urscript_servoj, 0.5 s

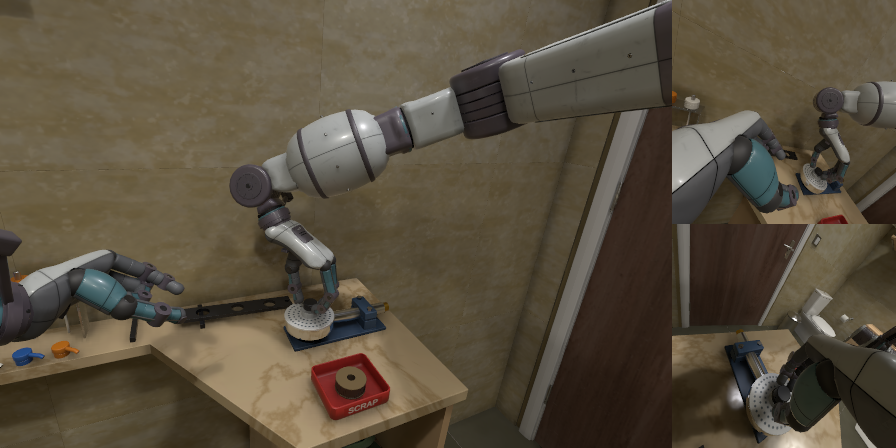R joints 91 27 -111 78 103 -99 -156, 624 -171 89, 0 0 -100, -89 -45 0, 29, tips 22 33 153, 33 83 154, 9 83 154. L joints 19 42 -22 112 82 -43 28, 576 91 193, -13 -86 -50, -98 18 -4, 29, tips 22 -24 153, 22 -92 155, 8 -54 93. Torso joints 560. Base. Camera 98 157 476, 76 -56 -33, -57 -82 6
servoj([1.5888, 0.4659, -1.9315, 1.3590, 1.8027, -1.7230, -2.7286]) # right
rq_move(193) # right
set_thumb([0.022, 0.033, 0.153]) # right
set_index([0.033, 0.083, 0.154]) # right
set_middle([0.009, 0.083, 0.154]) # right
servoj([0.3319, 0.7263, -0.3858, 1.9591, 1.4254, -0.7453, 0.4905]) # left
rq_move(192) # left
set_thumb([0.022, -0.024, 0.153]) # left
set_index([0.022, -0.092, 0.155]) # left
set_middle([0.008, -0.054, 0.093]) # left
set_torso([0.560])
set_base([0.000, 0.000, 0.0000])

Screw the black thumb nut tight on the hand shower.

servoj([1.5705, 0.4817, -1.9012, 1.3323, 1.8527, -1.7100, -2.6318]) # right
rq_move(244) # right
set_thumb([0.022, 0.050, 0.149]) # right
set_index([0.033, 0.074, 0.153]) # right
set_middle([0.008, 0.072, 0.152]) # right
servoj([0.3324, 0.7260, -0.3864, 1.9595, 1.4237, -0.7455, 0.4920]) # left
rq_move(193) # left
set_thumb([0.023, -0.023, 0.153]) # left
set_middle([0.009, -0.054, 0.093]) # left
set_base([0.000, 0.000, 0.0001])
